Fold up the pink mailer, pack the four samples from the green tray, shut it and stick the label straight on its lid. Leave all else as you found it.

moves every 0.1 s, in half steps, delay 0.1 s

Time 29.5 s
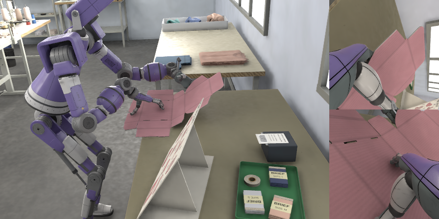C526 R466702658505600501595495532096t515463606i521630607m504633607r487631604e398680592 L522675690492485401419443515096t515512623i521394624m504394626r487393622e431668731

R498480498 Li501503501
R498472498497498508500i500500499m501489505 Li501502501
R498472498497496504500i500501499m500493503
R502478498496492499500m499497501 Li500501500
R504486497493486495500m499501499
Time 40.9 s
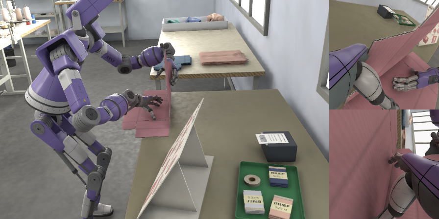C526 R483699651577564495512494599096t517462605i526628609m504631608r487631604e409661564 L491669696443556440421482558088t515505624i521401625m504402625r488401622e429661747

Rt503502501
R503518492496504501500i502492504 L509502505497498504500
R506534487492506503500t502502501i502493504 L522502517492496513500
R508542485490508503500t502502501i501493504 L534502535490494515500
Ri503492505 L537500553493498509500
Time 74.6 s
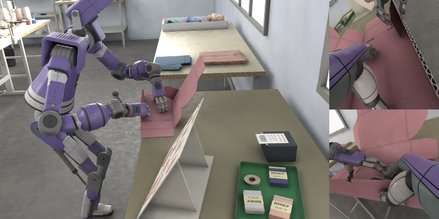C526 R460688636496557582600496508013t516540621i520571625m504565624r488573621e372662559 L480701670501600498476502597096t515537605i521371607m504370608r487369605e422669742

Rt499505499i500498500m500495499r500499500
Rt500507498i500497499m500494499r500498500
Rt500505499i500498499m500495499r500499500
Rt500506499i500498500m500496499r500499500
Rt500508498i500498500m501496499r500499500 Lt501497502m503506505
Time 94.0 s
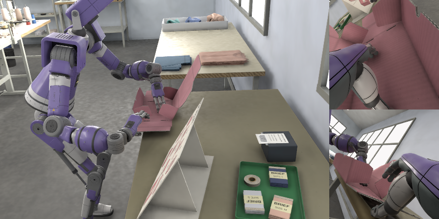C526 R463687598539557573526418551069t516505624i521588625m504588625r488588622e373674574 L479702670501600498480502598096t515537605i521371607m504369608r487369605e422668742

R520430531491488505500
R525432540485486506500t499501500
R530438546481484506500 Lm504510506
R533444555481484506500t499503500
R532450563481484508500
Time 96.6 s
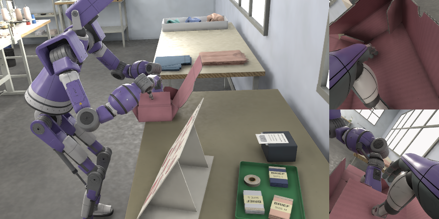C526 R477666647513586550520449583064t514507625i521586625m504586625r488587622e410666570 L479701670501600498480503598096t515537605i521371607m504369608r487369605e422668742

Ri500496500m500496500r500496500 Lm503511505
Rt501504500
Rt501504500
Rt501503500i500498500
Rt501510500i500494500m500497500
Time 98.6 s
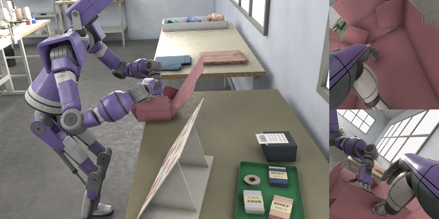C526 R475660619517578560520437575055t515510624i521580625m504580625r488581622e397662560 L478697671500600499481501598096t515534608i521371607m507380614r487369605e424667743

R495520404504500499500 L502456500502498500500m497491495
R496522413504500501500 L502462502500492500500m498494496
R496520425504500501500 L503464506500484500500m499497498
R497514447 L505466511500476502500
R499510466 L506464515500470502500
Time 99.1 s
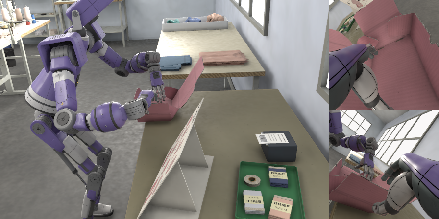C526 R474664595519574564520433571052t515513624i521580625m504580625r488581622e393659557 L478685671500600500476500597096t515536606i521371607m504370609r487369605e428664744

R498506484 L506468519500468502500
R499502494 L505472521497466504500
L505482523497464506500
L503488525497464506500
L503492525497464506500
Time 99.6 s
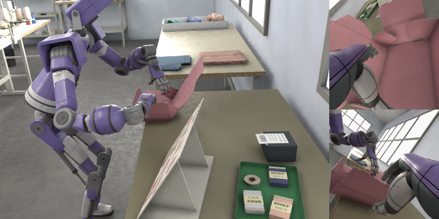C526 R473665591519574564520433572052t515513624i521580625m504580625r488581622e393659556 L480677676497600498447500585096t515536606i521371607m504370608r487369605e426663747

L502492527495464507500
L504492527495464507500
L504494527497464508500
L502494527497464508500
L503494525497466508500
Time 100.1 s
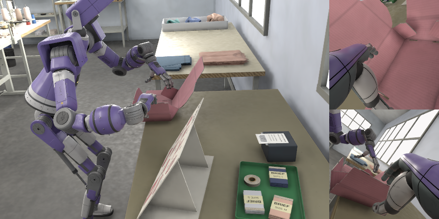C526 R473665591518574564520433572052t515513624i521580625m504580625r488581622e393659556 L481675683492599492422499562096t515536606i521371607m504370608r487369605e422664749

L503494525495464507500
L503496523495464505500
L500500514497464506500
L497504504499466504500e493516479
L497508494500468502500
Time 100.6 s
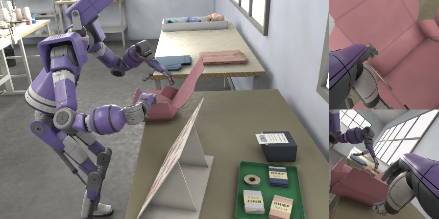C526 R473665591518574564520433572052t515513624i521580625m504580625r488581622e393659556 L481673689490598486406495533096t515536606i521371607m504370608r487369605e419666749

L496512487500472500500
L496512487500480500500
L497508490500486500500
hold
hold
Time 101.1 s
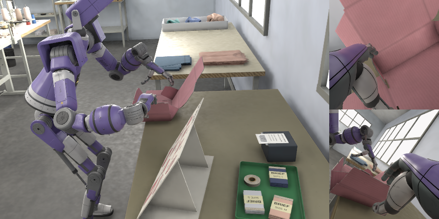C526 R473665591518574564520433572052t515513624i521580625m504580625r488581622e393658556 L480676686493598483401495511096t515536606i521371607m504370608r487369605e418670743

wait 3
Rt500498501i500503501m500502501
Rt500491501i501511501m500508501r500488496
Rt500482500i502516501m501516501r501469481
Rt500479498i502521498m502522499r502461456
Rt500483498i502515498m502519499r502473452
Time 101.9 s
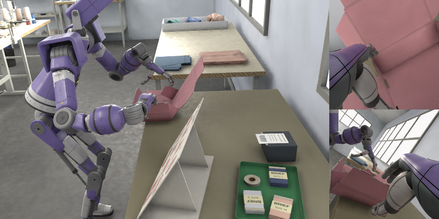C526 R473665591518574564520433572070t515504625i522590627m505588626r488567616e393658556 L480676686493598483401495511096t515536606i521371607m504370608r487369605e418670743

Rm501511499r501490465
hold
Rr500501495
R500502500t500506502i500498501m500498500
R500508500t500512502i500493501m500492500
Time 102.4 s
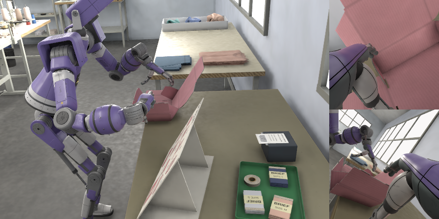C526 R473665591518574564520433572096t515488623i524606624m506606625r490540567e393658556 L480676686493598483401495511096t515536606i521371607m504370608r487369605e418670743

R498516500t500516501i500489501m500488500 L502500498
R496530497i500488500m500488500
R494542497500502500500t500508499i500489500m500488500 L502502498
R494552499t500510500i500489500m500488500 L502504500500498500500
R496556503502502498500t500508500i500489500m500489500 L502506500498498502500
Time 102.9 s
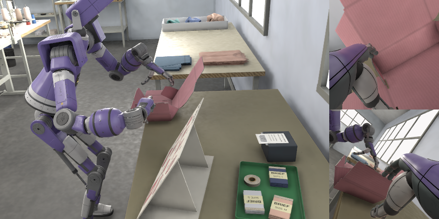C526 R472671590519574564521433571072t515505624i524591625m506592625r490541566e392660557 L481676686493598483401495511096t515536606i521371607m504370608r487369605e418670743

R497556508504500499500t500506500i500496500m500495500e496516514 L498510500498498502500
R498550512504500499500t500499500i500501500m500499500 L496512499498498502500
R500542518504500499500t500506500i500498500m500497500r500500499 L492514499496498501500
R501534522506500499500t500501500i500498500m500498500r501500500 L490512501494498503500
R502526529506498499500t500504500m500497500 L488510500492498503500
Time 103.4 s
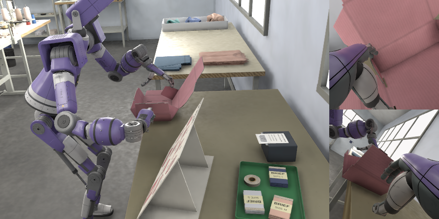C526 R472685593520572567520430569056t515512624i524583626m506582625r490541566e391665562 L480679686492598481401494509096t515536606i521371607m504370608r487369605e416671743

R503518535506498497500t500499500i500499500m500500499r500500501 L488508500490496503500
R503508537506498497500t500499500m500501500 L488506500488496502500
R503504541508496499500m500501500 L486504502488498502500
R503502541508496499500 L486504502488498502500m499500500
R503500537508496497500 L486504502488496502500
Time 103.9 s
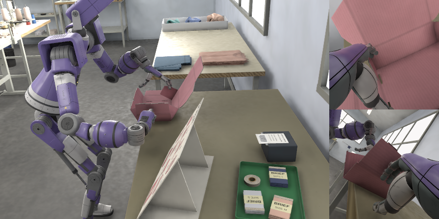C526 R473689602520567572517426564052t515514624i524581626m506581625r490541566e392669567 L477680686490595471401492507096t515536606i521371607m505369608r487369604e410673744

R502500531 L486506500488496502500
R502500527504498499500 L486506500490498503500
R501500522504498499500 L486506500490498503500
R501498520506500499500 L488506502492498503500
R502498516 L488508500492498503500m498501501r501502501
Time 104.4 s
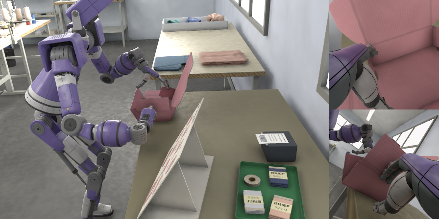C526 R473689610519562576514422561052t515514624i524580626m506581625r490541566e393672571 L473681685490592461400492505096t515536606i521371607m505369608r487368604e402675745

R502500512502498500500 L488508500492498501500
R501500508502498500500 L486510500494496501500
R499500506 L488512498496496501500m497501501
L488512498496496501500r502502502
L488512498r502503502
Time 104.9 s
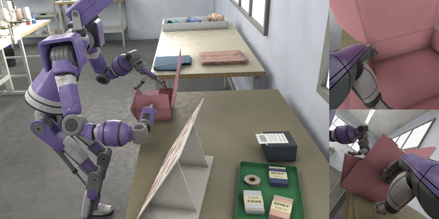C526 R473688614519560578514420559052t515514624i524580626m506581625r490541566e393673573 L470682685492589455400493503096t515536606i521371607m505370608r487368603e396675746

L490516499498498500500
L492518497497496496500m496499500
L494520497497496494500m496499499
Ri500501499 L496520497499498494500
L498518500501498496500m495499499r503504502
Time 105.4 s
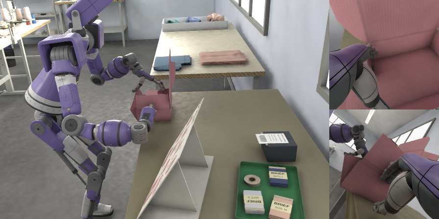C526 R473688614519560578514420559052t515514624i524580626m506581625r490541566e393673573 L467685685498588453400498500096t515536606i521371607m505371609r487368604e388676745

L500516500500498498500r503504503
Ri500501500
L502512498500500500500m495499500
Ri500500501 Lt496498502r503506504
Lr504506504
Lt490496504
Lt485488510
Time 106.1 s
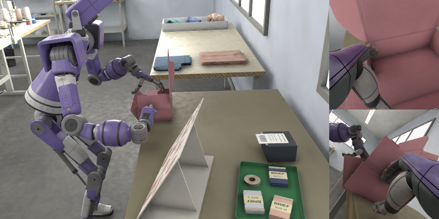C526 R473688614519560578514420559052t515514624i523580625m506581625r490541566e393673573 L467686685502588453400502499096t518537605i521371607m505369608r486367603e384676745

Ri501501500 Lt486484512m495501500
hold
hold
R504502501
Ri499500500
